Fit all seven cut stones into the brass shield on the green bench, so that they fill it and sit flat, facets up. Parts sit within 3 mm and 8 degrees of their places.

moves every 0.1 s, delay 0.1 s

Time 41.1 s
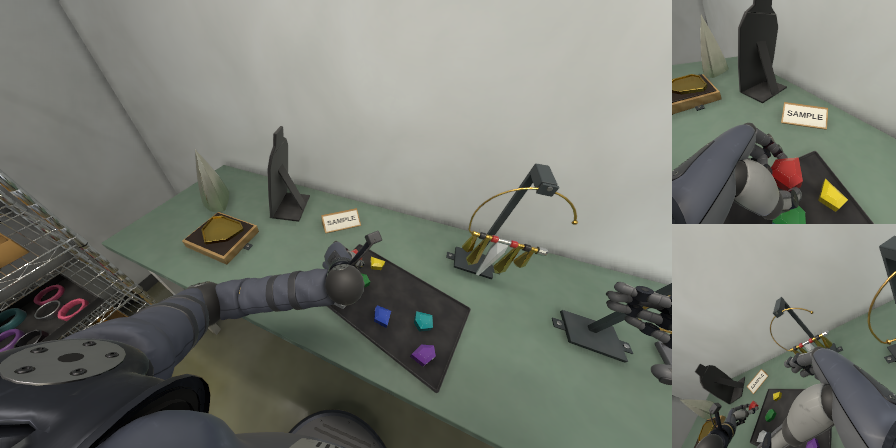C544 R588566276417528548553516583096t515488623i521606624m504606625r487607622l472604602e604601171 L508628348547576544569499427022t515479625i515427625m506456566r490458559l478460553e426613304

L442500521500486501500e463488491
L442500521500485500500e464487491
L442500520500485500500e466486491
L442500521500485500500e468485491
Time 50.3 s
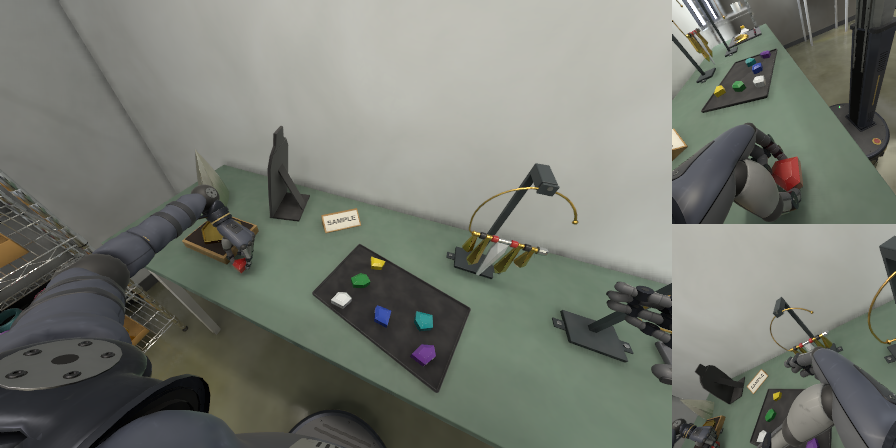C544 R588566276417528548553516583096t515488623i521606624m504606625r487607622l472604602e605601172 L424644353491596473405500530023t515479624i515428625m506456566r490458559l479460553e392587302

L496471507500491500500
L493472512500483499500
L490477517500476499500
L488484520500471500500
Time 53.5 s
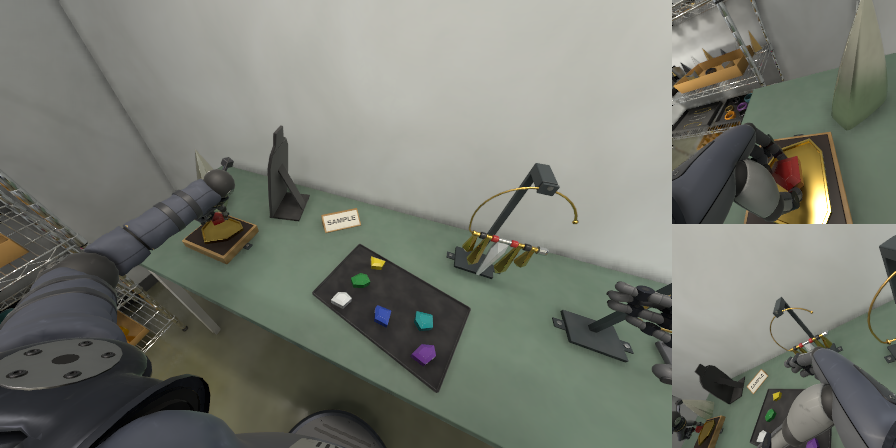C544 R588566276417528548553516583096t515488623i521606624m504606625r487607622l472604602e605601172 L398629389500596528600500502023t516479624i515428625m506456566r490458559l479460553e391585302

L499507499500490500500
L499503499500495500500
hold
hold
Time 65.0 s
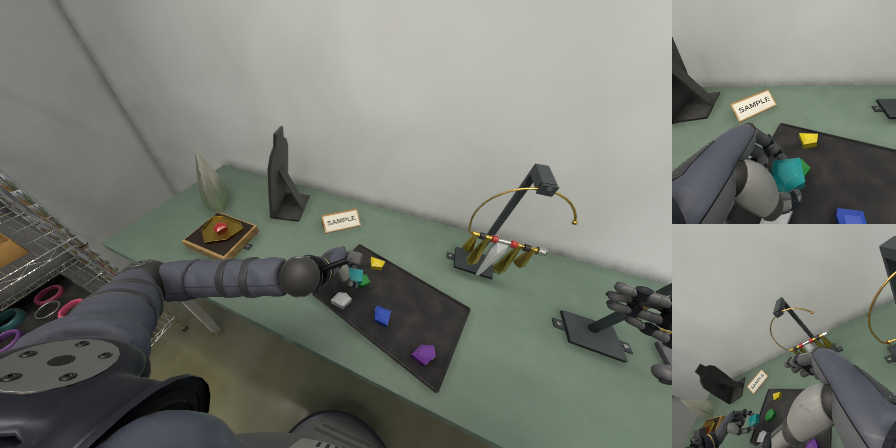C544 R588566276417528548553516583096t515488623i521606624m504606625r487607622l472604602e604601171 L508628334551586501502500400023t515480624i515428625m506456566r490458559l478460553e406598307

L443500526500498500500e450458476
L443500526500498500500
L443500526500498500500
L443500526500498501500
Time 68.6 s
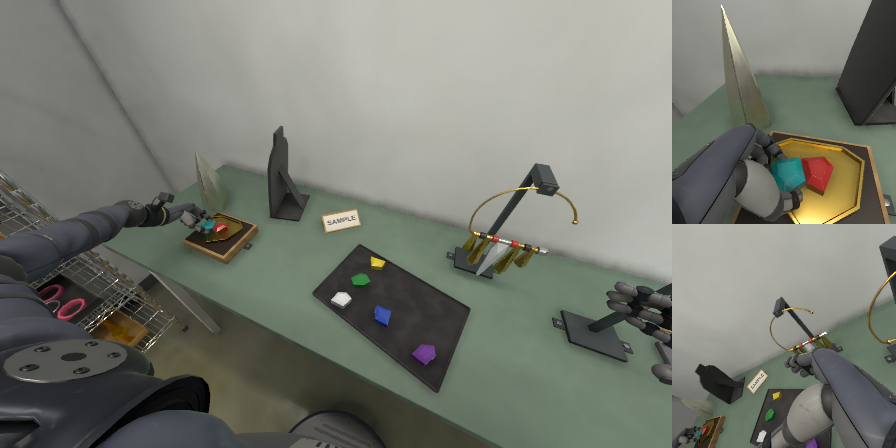C544 R588566276417528548553516583096t515488623i521606624m504606625r487607622l472604602e605601171 L386639388550586507516499401024t516480624i515428625m506456566r490458559l478460553e375568288

hold
hold
Lt500496500i501503500
L499501499t500501500i500501500
Lt500502500i500499500
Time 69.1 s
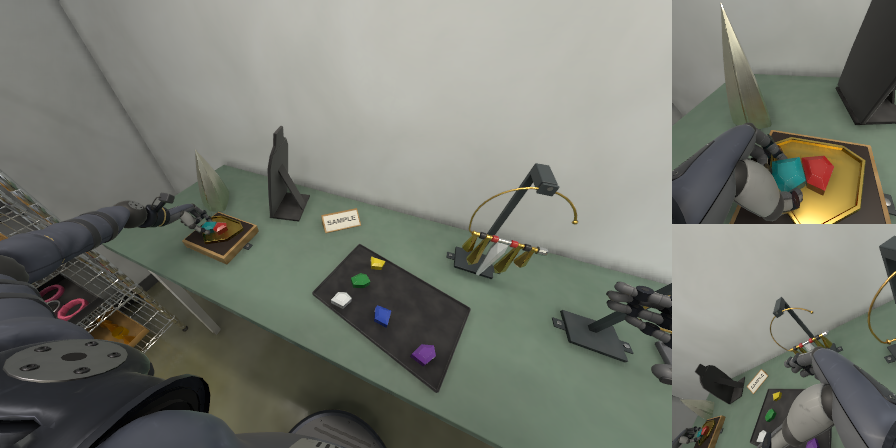C544 R588566276417528548553516583096t515488623i521606624m504606625r487607622l472604602e605601172 L386639389550586507516499401024t516480625i515428625m506456566r490458559l478460553e375568288

Lt500503500i500497500
Lt500503500i500497500
L500500500t500502500
Li500498500m500501503r500500502l500500502
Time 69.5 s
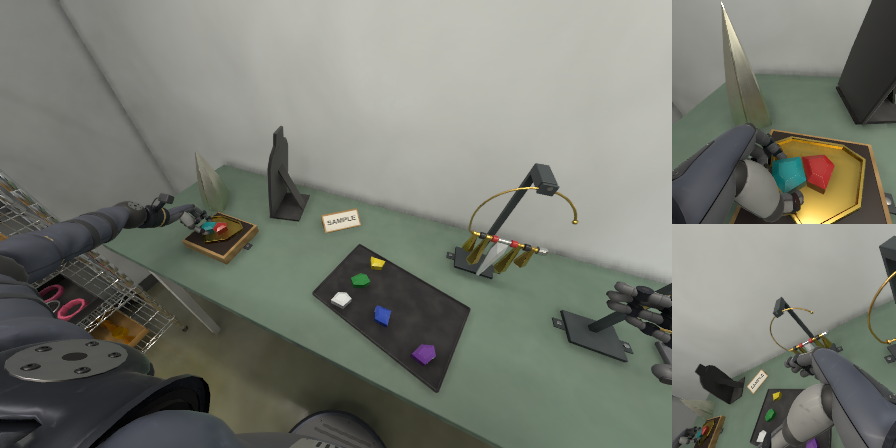C544 R588566276417528548553516583096t515488623i521606624m504606625r487607622l472604602e605601172 L386639388550586507516499401029t516483625i515425626m506456566r490458559l478460553e375568288

Lt499500500m500501505r500500503l500500503
Lm500500506r500499503l500500503
Lm500500505r500500502
Lr500500502l500500502
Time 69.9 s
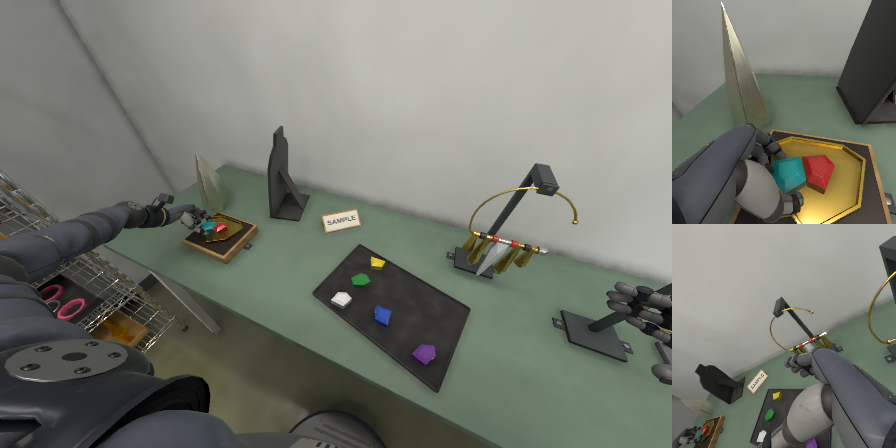C544 R588566276417528548553516583096t515488623i521606624m504606625r487607622l472604602e605601172 L386639388550586507516499401030t516484625i515423626m506456572r490458562l478460556e375568288

Lr500500502
Lr500500502
L500498500l501500501
L500495500r500501501
L500488500l501501501
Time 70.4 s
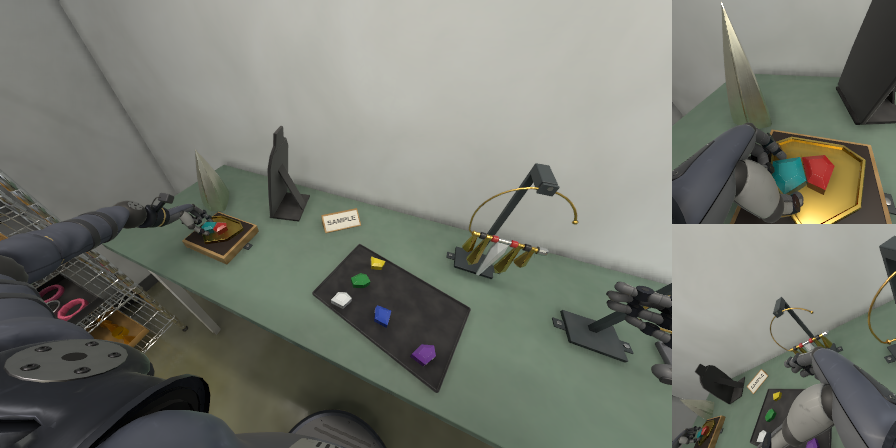C544 R588566276417528548553516583096t515488623i521606624m504606625r487607622l472604602e605601172 L386639388550586507516499401029t516484625i515423626m506457574r490458565l478460558e375568288

L500479499
L502477498500502500500r500501501
L506481497500505501500
L514487494500511502500
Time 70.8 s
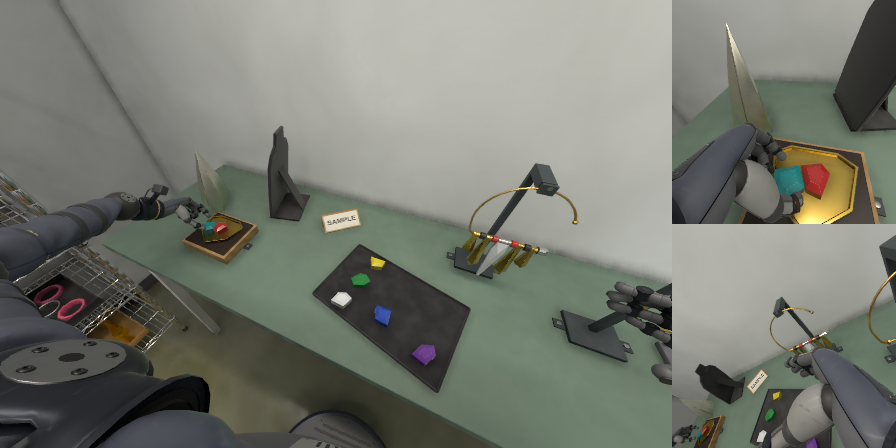C544 R588566276417528548553516583096t515488623i521606624m504606625r487607622l472604602e605601172 L386631388550586506514499401029t516484625i515423626m506457574r490459566l479461559e374564287

L524492490500518502500
L533496486500524503500
L540498483500528504500e503500506
L543499481501531504500
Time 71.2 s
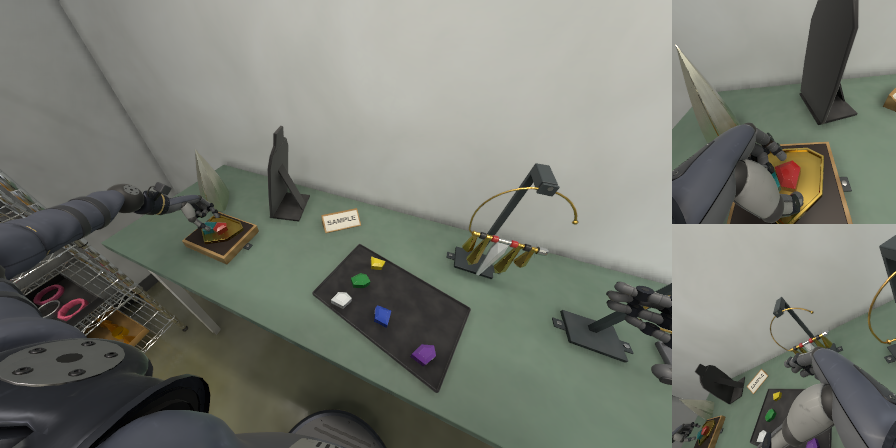C544 R588566276417528548553516583096t515488623i521606624m504606625r487607622l472604602e605601171 L397628383546588493486499401029t516484625i515423626m506457574r490460566l479461559e374563286

L544499480502532503500
L543500479502532504500
L544499480502531504500
L544499480502531503500
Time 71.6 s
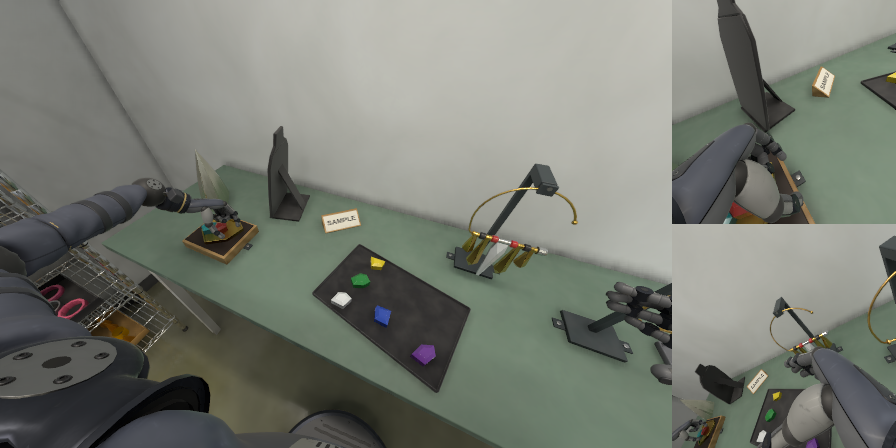C544 R588566276417528548553516583096t515488623i521606624m504606625r487607622l472604602e605601171 L416628373533592476442499418029t516484625i515423626m506457574r490460566l479461559e376565290

L544500479503531502500
L544499479504531502500
L543499479504531502500
L543499478503531502500e515509518
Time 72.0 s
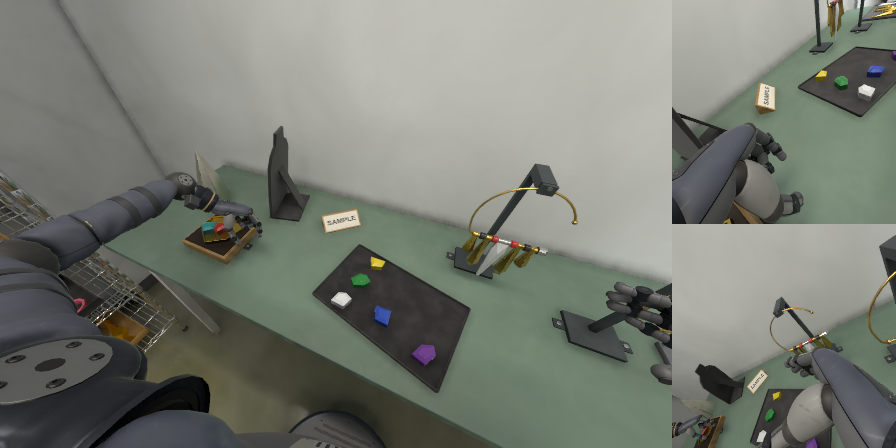C544 R588566276417528548553516583096t515488623i521606624m504606625r487607622l472604602e604601171 L434628364516594470412500452029t516484625i515423626m506457574r490460566l479461559e380570295

L544500478504531501500e517509520
L544500478504532500500e519509520
L543500477504532500500e522512520
L543499478504531500500e525513521
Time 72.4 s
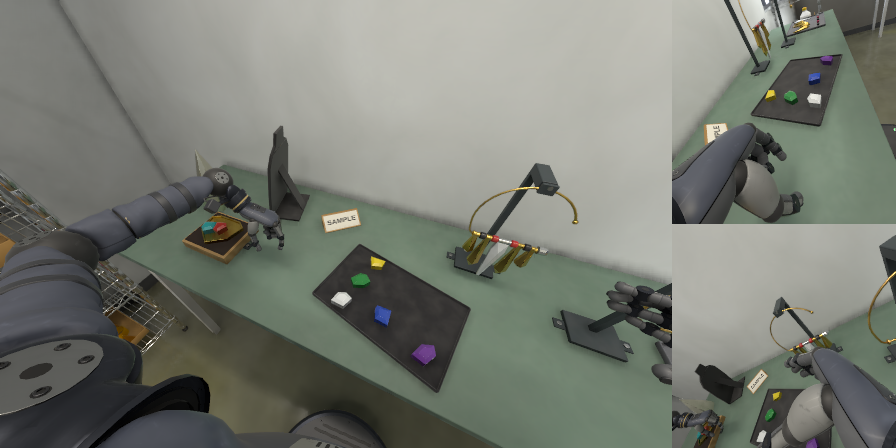C544 R588566276417528548553516583096t515488623i521606624m504606625r487607622l472604602e605601172 L452628355500596472400500498029t516484625i515423626m506457574r490460566l479461559e387574303

L543500478504531499500e527512521
L543500477504531498500e528509521
L543499477504531498500e531509521
L543499477503531498500
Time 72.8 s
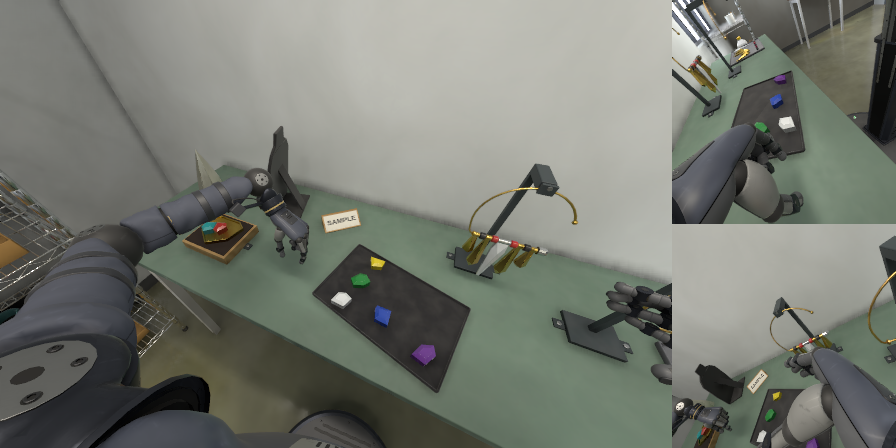C544 R588566276417528548553516583096t515488623i521606624m504606625r487607622l472604602e605601171 L470628346490598480410500543029t516484625i515423626m506457574r490460566l479461559e398578312

L543499477503531497500
L542500477503531497500
L541500477503531496500
L541500478502531496500
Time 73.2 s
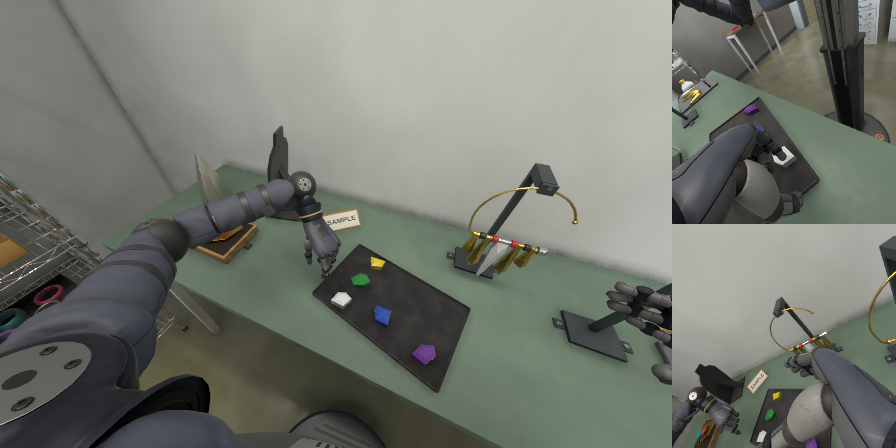C544 R588566276417528548553516583096t515488623i521606624m504606625r487607622l472604602e605601171 L488628337487599491438500579029t516484625i515423626m506457574r490460566l479461559e414583321

L542499478502531496500
L542500477501531496500e549501511
L542500477501531495500e549493511
L541503478500531495500e550489509
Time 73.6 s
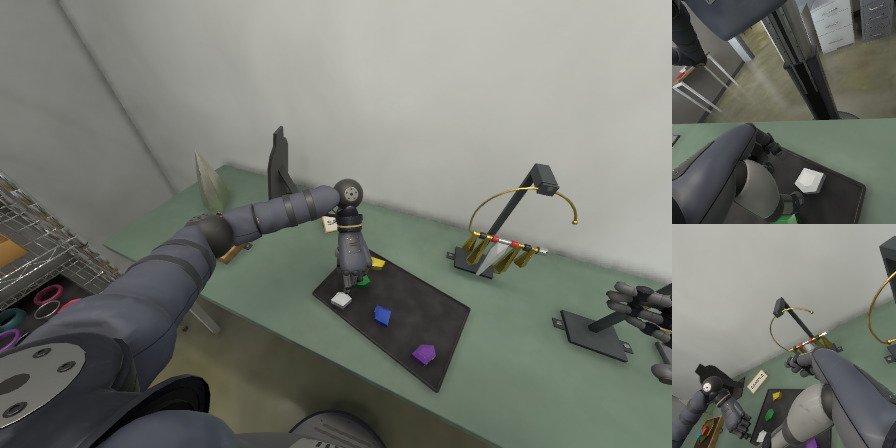C544 R588566276417528548553516583096t515488623i521606624m504606625r487607622l472604602e605601171 L506628328491600498481500598029t516484625i515423626m506457574r490460566l479461559e434585327

L540507478500531495500e552490505
L538513479499529496500e552490501
L535519481499526496500e548490498
L527520486499520497500e538494495
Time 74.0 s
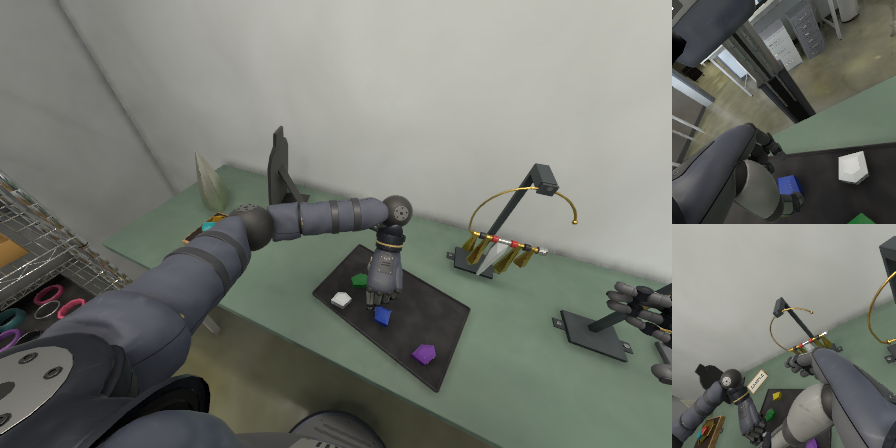C544 R588566276417528548553516583096t515488623i521606624m504606625r487607622l472604602e605601172 L523632319497600500525501597029t516484625i515423626m506457574r490460566l479461559e456580329

L517517491500513498500
L509510495500507498500
L503505498500503499500
hold
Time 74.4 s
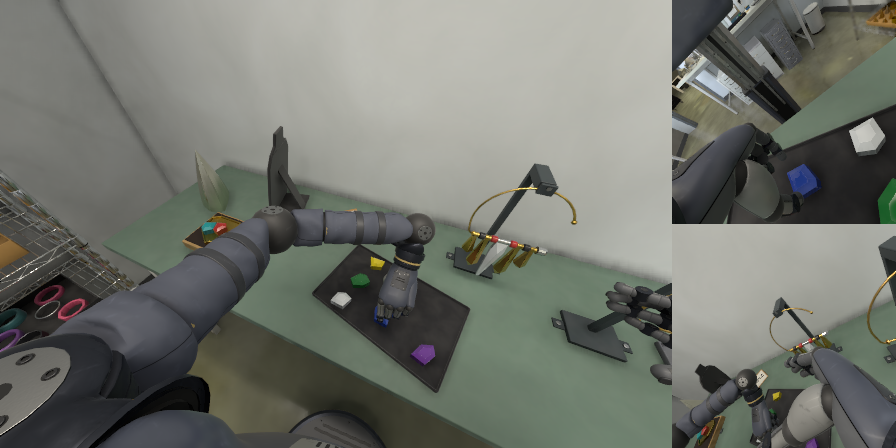C544 R588566276417528548553516583096t515488623i521606624m504606625r487607622l472604602e604601172 L530638315500600500542500591029t516484625i515423626m506457574r490460566l479461559e468580327

hold
hold
L500505500t499501500i500498500
L500512500
L500515499
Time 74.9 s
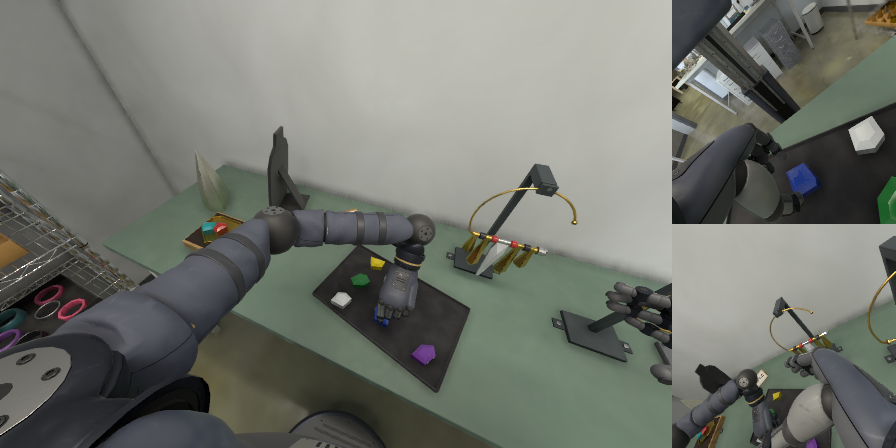C544 R588566276417528548553516583096t515488623i521606624m504606625r487607622l472604602e604601171 L530639316500600500542500591030t515484625i515423626m506457574r490460566l479461559e468580327

L500515499t500501500
L500514500
L500513500
L499510500
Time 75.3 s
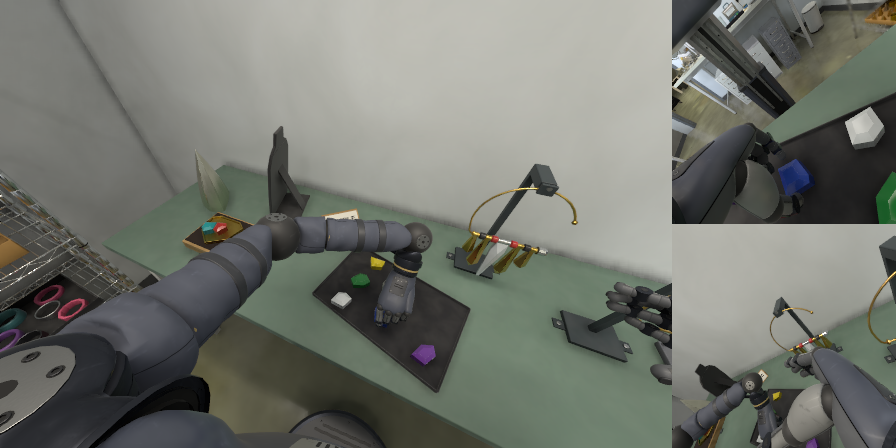C544 R588566276417528548553516583096t515488623i521606624m504606625r487607622l472604602e604601171 L530645315500600500542500591031t515485625i515421626m506457574r490460566l479461559e469584326

L499507500
hold
L500501500
hold
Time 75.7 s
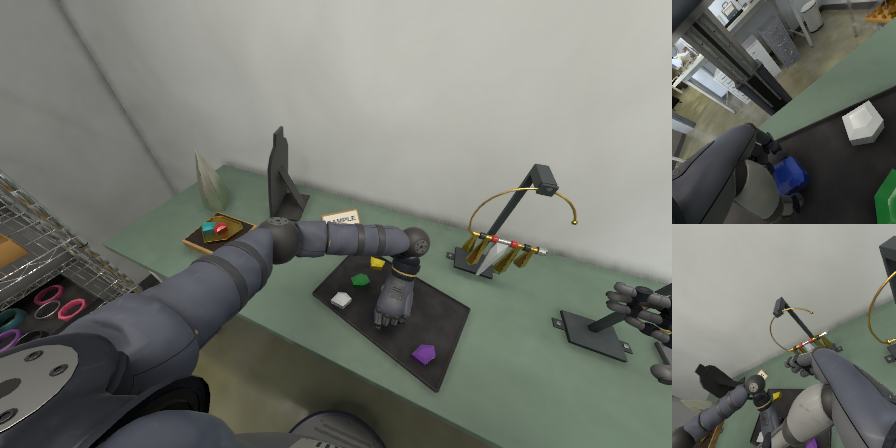C544 R588566276417528548553516583096t515488623i521606624m504606625r487607622l472604602e604601171 L530649315500600500542500591032t515485625i515421626m506457574r490460566l479461559e470585325

hold
Lt500495500i500504500
Lt500494500i500505500
Li500506500
Lt500495500i500506500
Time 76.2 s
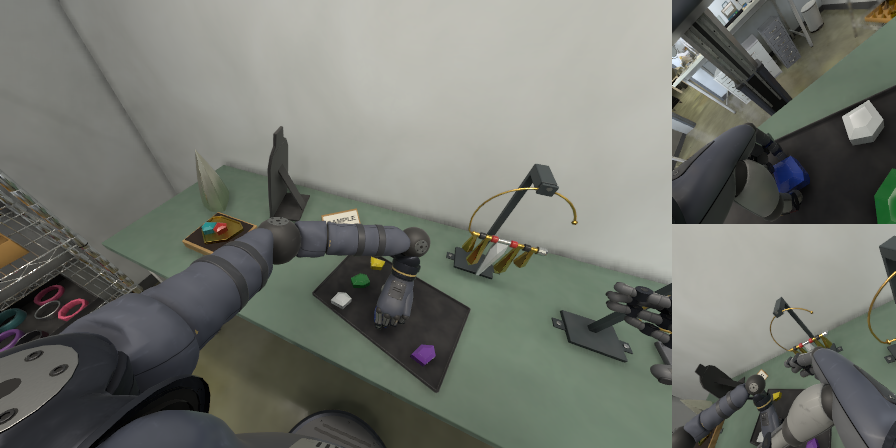C544 R588566276417528548553516583096t515488623i521606624m504606625r487607622l472604602e604601171 L530649315500600500542500591025t515481625i515425626m506457574r490460566l479461559e470585325

Lt500495500i500506500
Lt500498499i500503499
Lt500494499i501507499m500500498r500500498l500500498
Lm500500497r500500497
Lt501493499i501507499m500500497r500500497l501500497
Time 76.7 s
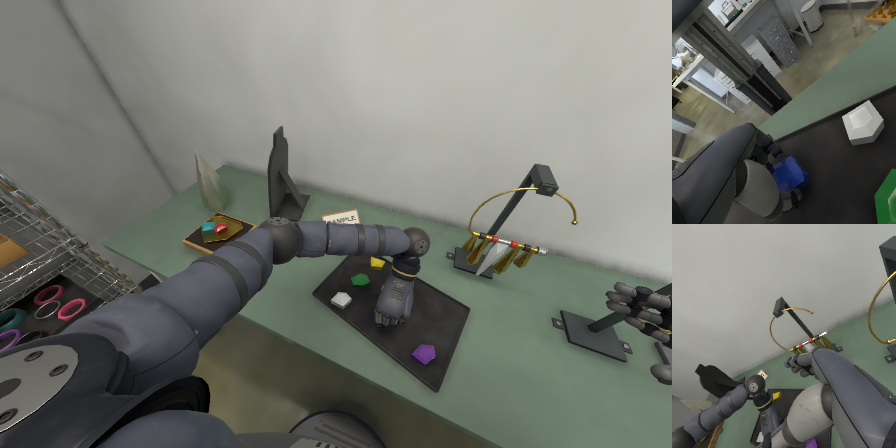C544 R588566276417528548553516583096t515488623i521606624m504606625r487607622l472604602e604601171 L530649315500600500542500591023t515479625i515428626m506456573r490460565l479461558e470585325

Lm500500497r500500497
L500500500m500500497r500500497l501499498
Lm500500497r500500497l500499498
hold
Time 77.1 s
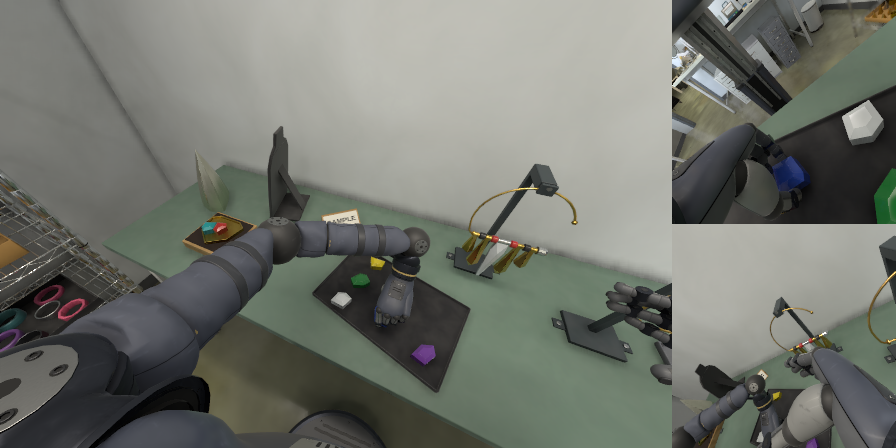C544 R588566276417528548553516583096t515488623i521606624m504606625r487607622l472604602e604601171 L530649315500600500542500591022t515479625i515428626m507456569r490460561l479460555e470585325

Lt500493499m500499498r500499498l500499498
L500497500
L500494500
L500490500
L499488500
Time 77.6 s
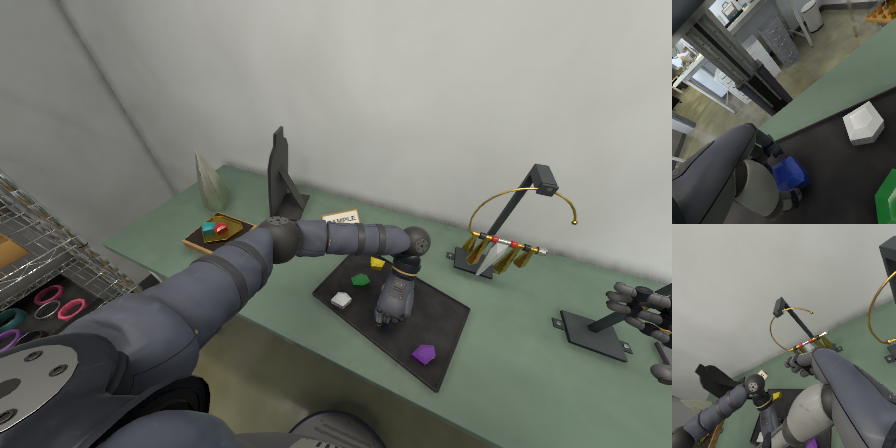C544 R588566276417528548553516583096t515488623i521606624m504606625r487607622l472604602e604601171 L531648315500600500542500591023t515479625i515428626m507455566r490459559l479459553e469585325

L499485500
L499483501e498490505
L497477502500497500500e493487507
L493472504500492500500e485486509
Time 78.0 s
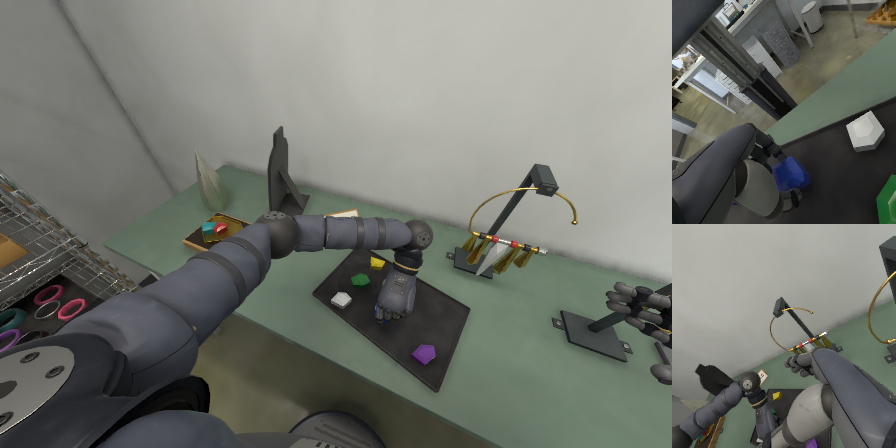C544 R588566276417528548553516583096t515488623i521606624m504606625r487607622l472604602e604601172 L530641315500600500542500591023t515479625i515428626m507455566r490459559l479459553e468582327

L486472508499485500500
L478476513499479500500
L472483517500473500500
L469490518500469500500
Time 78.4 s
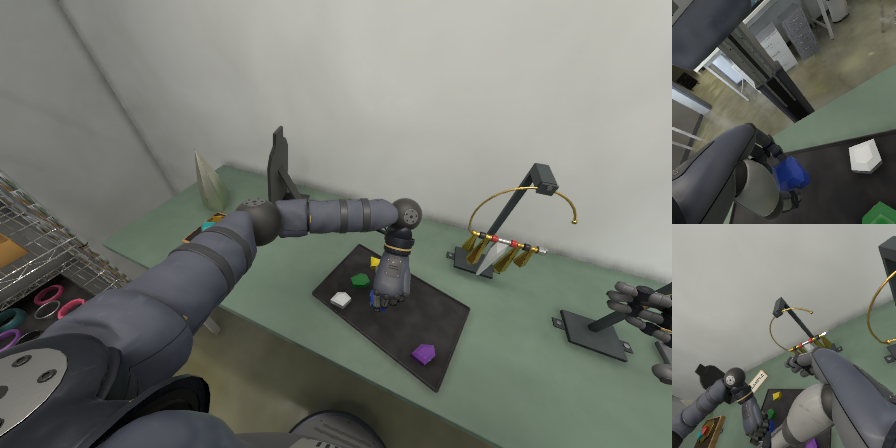C544 R588566276417528548553516583096t515488623i521606624m504606625r487607622l472604602e604601172 L524630319500600500522500597023t515479625i515428626m507455566r490459559l479459553e457577330

L468496518500468500500
L468499518500468500500
L468500519500468500500e447496492
L469500519499468500500
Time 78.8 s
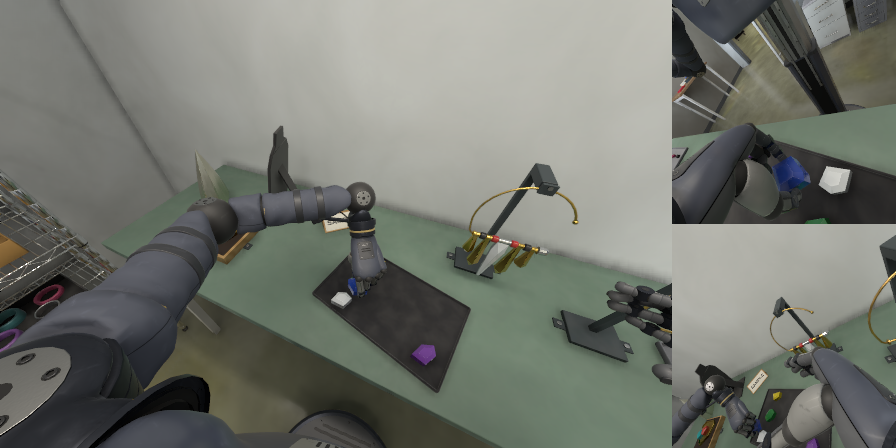C544 R588566276417528548553516583096t515488623i521606624m504606625r487607622l472604602e605601171 L511627326500600500476500597023t515479625i515428626m507455566r490459559l479459553e435577330

L468500519499468500500
L468501518500468500500
L468500519501468500500
L469500518500468500500
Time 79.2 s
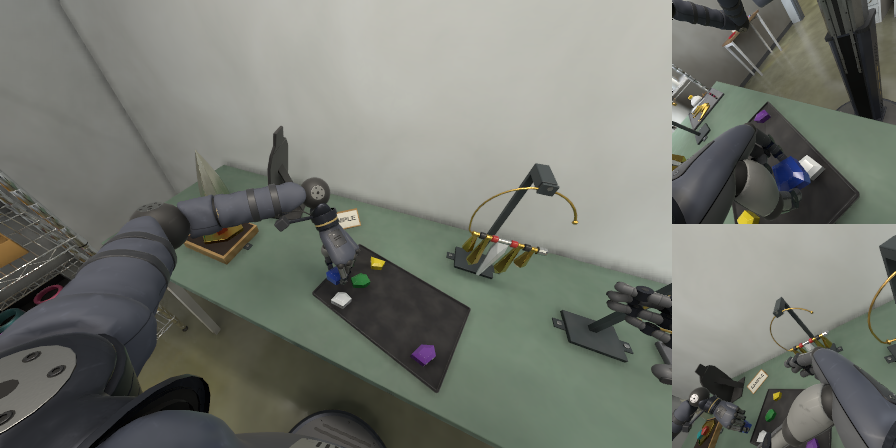C544 R588566276417528548553516583096t515488623i521606624m504606625r487607622l472604602e605601171 L498628334500600500434500575023t515479625i515428626m507455566r490459559l479459553e413576323

L469500518500468500500
L468500518500468500500e463488476
L468500519500468500500e466486476
L468500519500468500500
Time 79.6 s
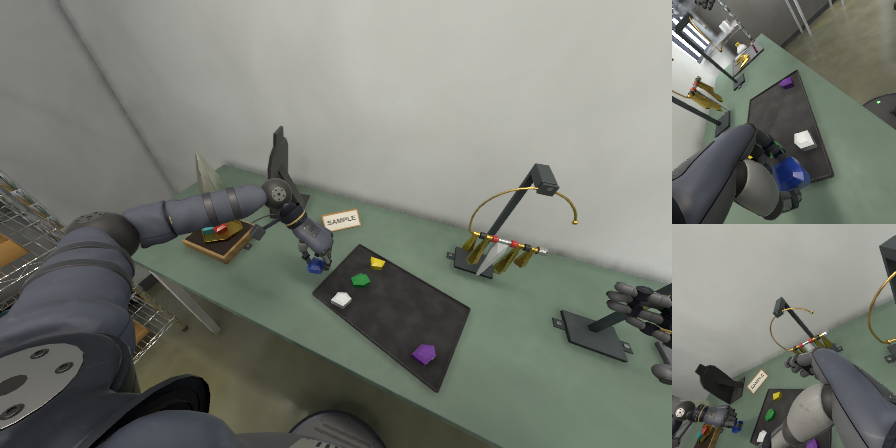C544 R588566276417528548553516583096t515488623i521606624m504606625r487607622l472604602e605601171 L484628342500600500407500536023t515479625i515428626m507455566r490459559l479459553e396572313

L469500518500468500500
L469499519501467500500
L469500519500467500500
L468500518500468500500
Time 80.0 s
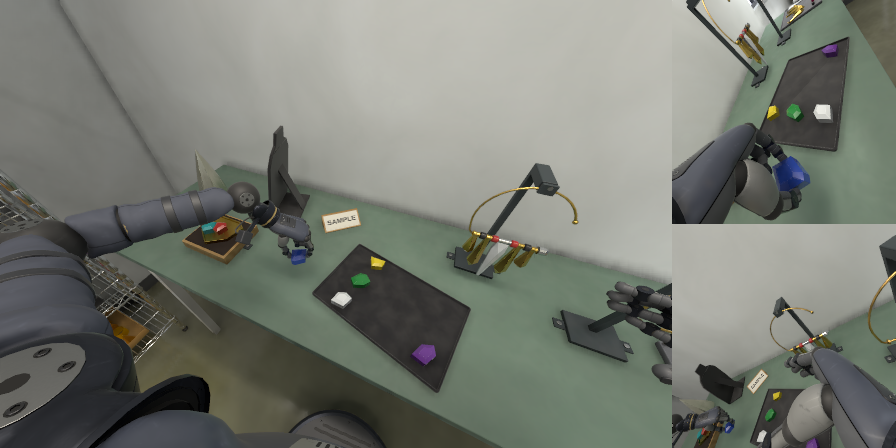C544 R588566276417528548553516583096t515488623i521606624m504606625r487607622l472604602e605601172 L471627350500600500401500488023t515479625i515428626m507455566r490459559l479459553e385567303

L469500518500468500500
L469500519500468501500
L469500519500468501500
L469500518500467500500
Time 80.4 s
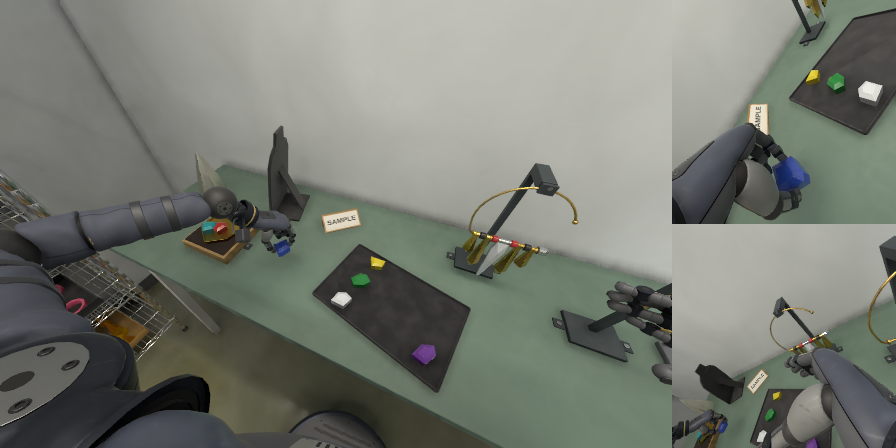C544 R588566276417528548553516583096t515488623i521606624m504606625r487607622l472604602e605601172 L457627358500600500417500444023t515479625i515428626m507455566r490459559l479459553e378563295

L469500518500467500500
L468500519500467500500
L468500519500467500500
L468500519500467500500
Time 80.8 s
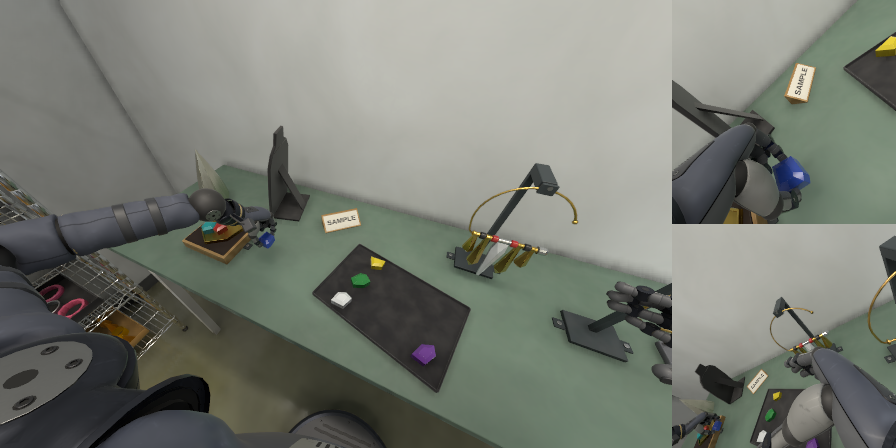C544 R588566276417528548553516583096t515488623i521606624m504606625r487607622l472604602e605601172 L443628366500600500452500412023t515479625i515428626m507455566r490459559l479459553e375561291

L469499519500468500500
L469499519500468500500
L469500519500467501500
L469500519500467501500e507502512
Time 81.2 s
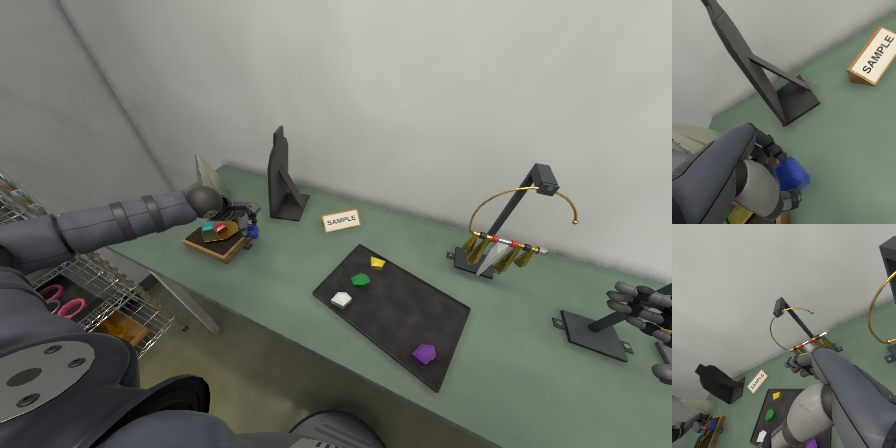C544 R588566276417528548553516583096t515488623i521606624m504606625r487607622l472604602e605601172 L429627374501600500498500400023t515479625i515428626m507455566r490459559l479459553e376561291

L469500519500468500500
L469499519500468500500
L469501518500467501500
L469500519500467501500
